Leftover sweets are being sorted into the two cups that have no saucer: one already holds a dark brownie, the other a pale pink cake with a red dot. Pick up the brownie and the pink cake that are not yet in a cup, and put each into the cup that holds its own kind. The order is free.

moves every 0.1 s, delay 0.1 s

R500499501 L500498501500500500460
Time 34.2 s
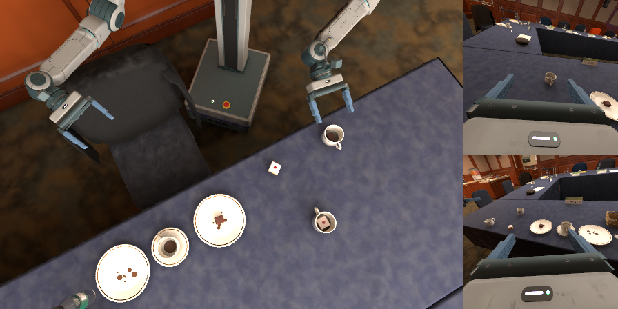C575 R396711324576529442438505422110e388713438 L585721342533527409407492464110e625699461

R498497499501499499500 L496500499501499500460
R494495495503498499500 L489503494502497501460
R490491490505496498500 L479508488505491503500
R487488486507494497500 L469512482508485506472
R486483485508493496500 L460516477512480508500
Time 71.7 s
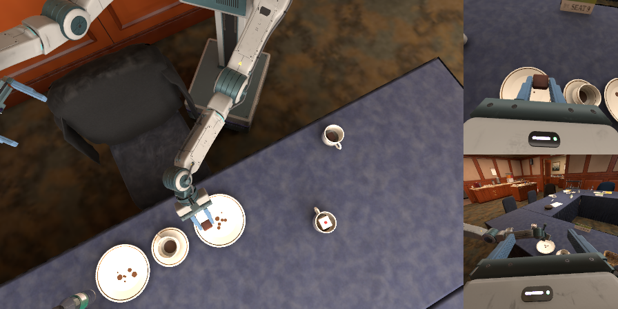C575 R385650311590522463463497407110e377675403 L478751255535572440414500449033e499716370

R502474502e500472500 L501474502e500466498
R502479502e500477500 L501479502e500468498
R502486502 L501485502e500476498
hold
hold
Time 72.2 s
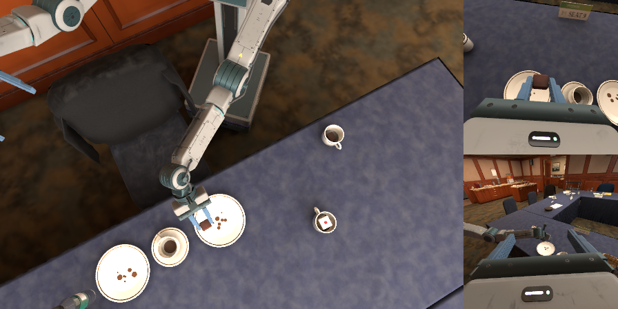C575 R385643311590522463463497407110e377668403 L478743255535572440414500449033e499707370

L502498502
hold
hold
L509499508
L518501515
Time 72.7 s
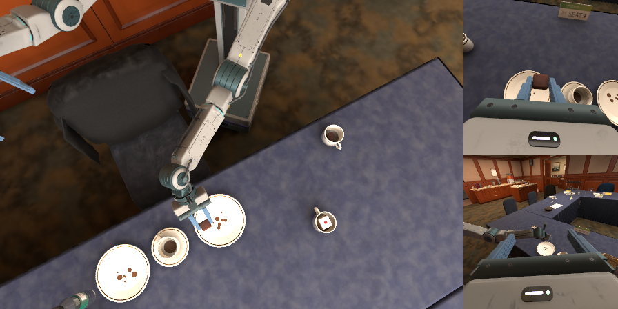C575 R384642311590522463463497407110e377667403 L478743255535572440414500449033e499707370

L531505526500499500500
L542506534
L551508541500498500500
L555508544500497499500
L556509545500497499500
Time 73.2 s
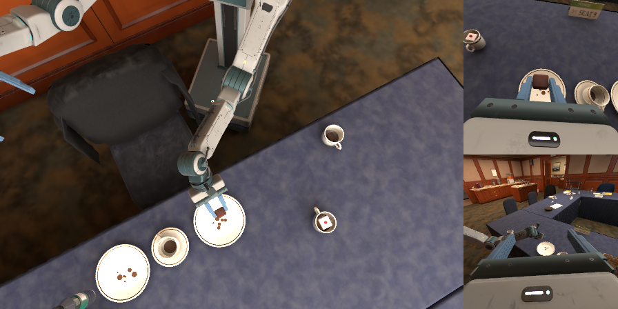C575 R384642311590522463463497407110e377667403 L495746269536572440414500448034e507735382

L556509545500496499500
L557510545
L557510545500497500500
L557510545500497500500
L557509545500496500500
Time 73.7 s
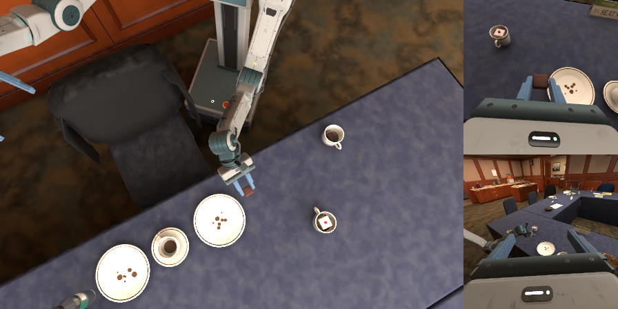C575 R384643311590522463463497407110e377667403 L516750286538572441416500445034e517752394

L557509545
L556509545501497500500
L556510545501497499500
L556510545500496499500
L557510545
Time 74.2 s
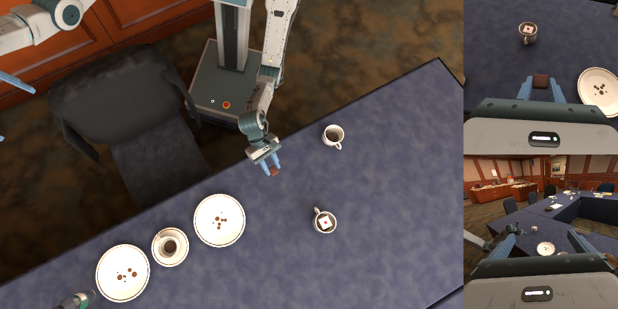C575 R385642311590522463463497407110e377667403 L542755307541572443419500441033e543767410

L557509545500497500500
L556509545501497500500
L556510545501497500500
L556510545500497500500
L556510545500497500500
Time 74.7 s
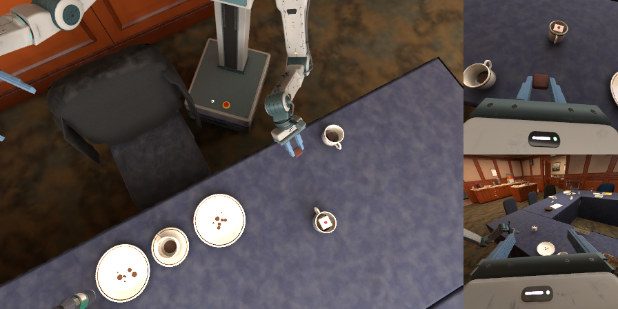C575 R385642311590522463463497407110e377667403 L565760326543572445421500438033e578767425

L556509546500497500500
L555509545501497500500
L552508543
L548507540501498500500
L541506535
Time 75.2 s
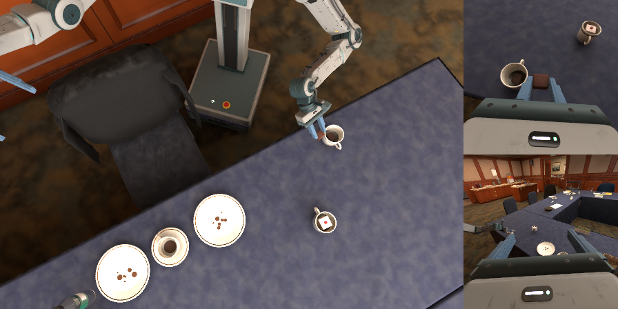C575 R385642311590522463463497407110e377667403 L589764345545571447424500435034e622740441

L535505530
L526503523
L518502516
L509500510
L504499505
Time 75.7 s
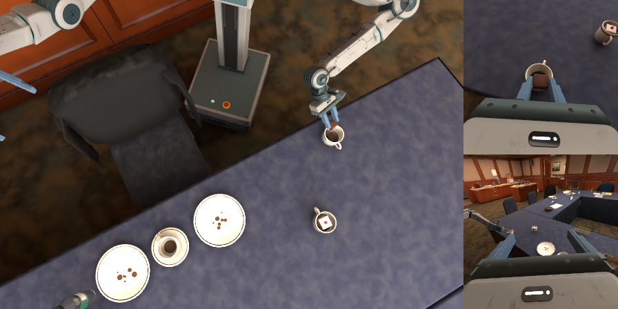C575 R385642311590522463463497407110e377667403 L599767353546572447424500435034e641704438

hold
hold
R500498503
hold
hold
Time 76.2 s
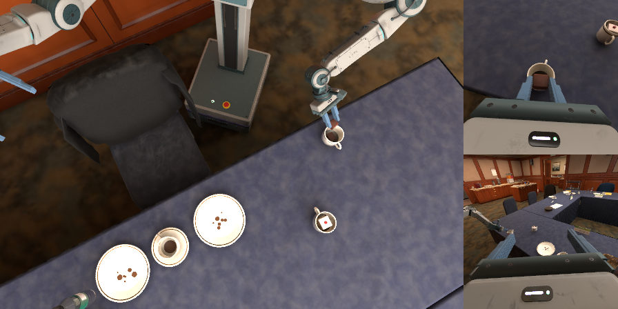C575 R385642311590522463463497407110e377667403 L600767354545572447424500435033e642697435

hold
hold
L499498502
L499497502
hold
hold
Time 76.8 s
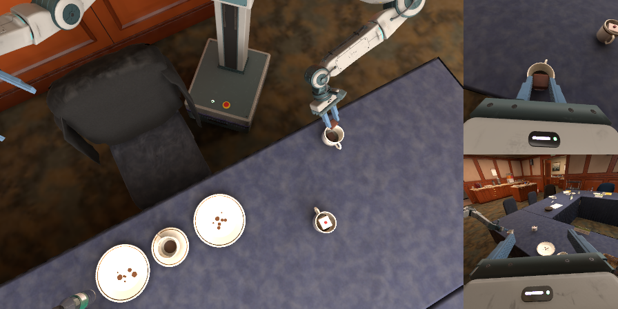C575 R385642311590522463463497407110e377666403 L599767354545572448424500435033e642698436

hold
L506500495
L511503489
L515507485
L514510485
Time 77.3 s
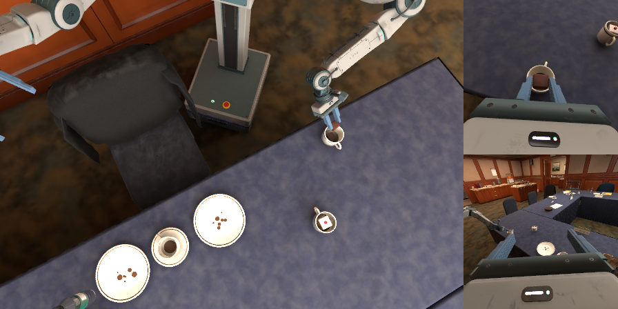C575 R385642311590522463463497407110e377666403 L601767352546572447424500435033e642698436

L511512488
L507514493
L503518497
L501520500
L500520501
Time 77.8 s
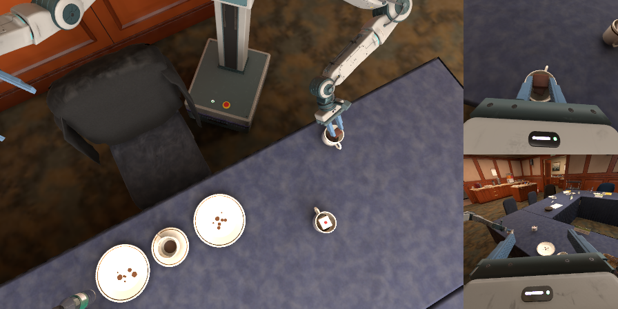C575 R385642311590522463463497407110e377666403 L605774347545572448424500435033e639710441

L500516502
L500512502
L500508502
L500504501
hold
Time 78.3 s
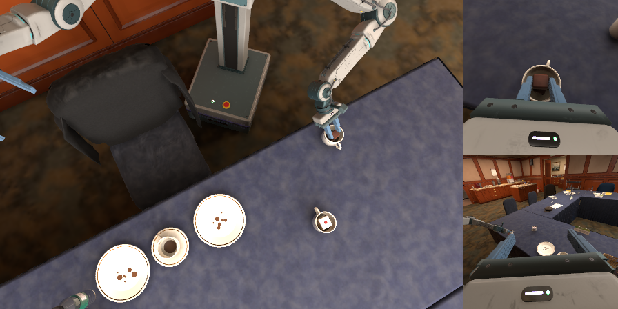C575 R385642311590522463463497407110e377666403 L605781347545572448424500435033e635723447

hold
hold
L500498500
L500498499
L500498499
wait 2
